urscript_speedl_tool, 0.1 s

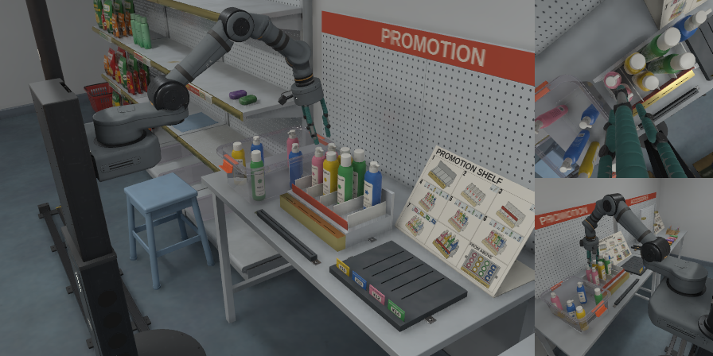R 144 696 1670, 23 97 4, 60 -11 -79, 49. Base. Camera 944, -2 45 89, 100 5 0

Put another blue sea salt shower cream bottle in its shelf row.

speedl(in_tool([-0.022, -0.198, 0.029, -0.44, -0.11, 1.42]), a=5)
rq_move(156)
set_base([0.000, 0.000, 0.00])
